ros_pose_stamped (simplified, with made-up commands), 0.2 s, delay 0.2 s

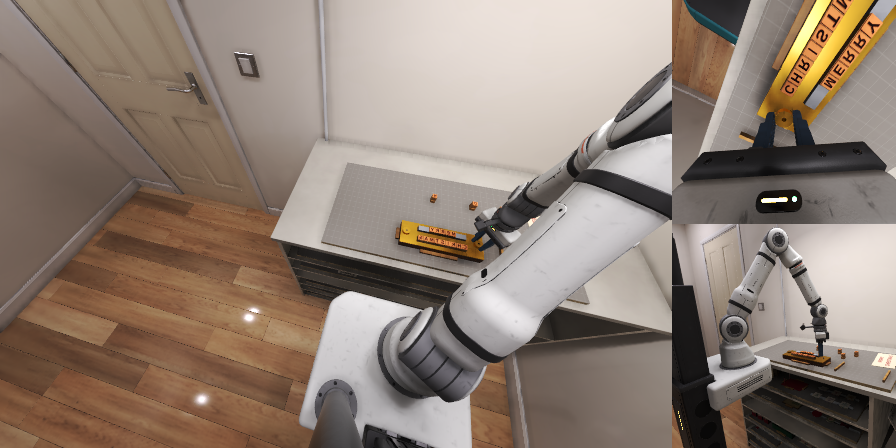R 437 -196 927, 0 0 -100, 81 58 0, 25. Base. Camera -9 168 1574, 52 14 -84, 26 -97 0
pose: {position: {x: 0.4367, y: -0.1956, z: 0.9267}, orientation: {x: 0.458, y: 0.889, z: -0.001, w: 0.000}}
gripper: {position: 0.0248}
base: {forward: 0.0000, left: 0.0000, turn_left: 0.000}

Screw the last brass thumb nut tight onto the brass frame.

pose: {position: {x: 0.4364, y: -0.1967, z: 0.9231}, orientation: {x: 0.457, y: 0.889, z: -0.001, w: 0.000}}
gripper: {position: 0.0004}
